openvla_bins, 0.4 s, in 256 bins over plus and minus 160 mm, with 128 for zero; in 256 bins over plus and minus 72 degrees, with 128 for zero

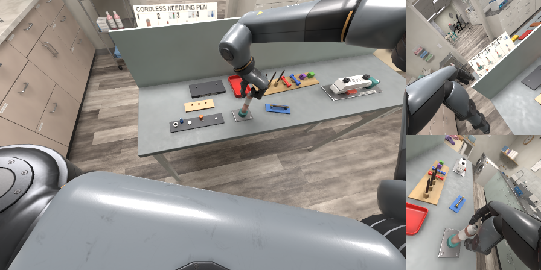R 195 -162 553, 1 47 88, 98 16 -9, 19, tips 16 21 123, 26 71 125, 6 44 74, -13 40 66. L -278 -342 297, 1 47 88, 9 88 -47, 96, tips 17 13 122, 29 -106 123, 6 -107 125, -18 -107 121. Base. Head 10 62. Camera 551, 0 -47 -88

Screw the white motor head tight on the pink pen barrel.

130 126 129 128 91 56 51 128 128 128 128 128 128 128 128 128 128 128 128 128 128 128 128 128 128 255 128 128 128 128 128 128 128 128 128 128 128 128 128 128 128 128 128
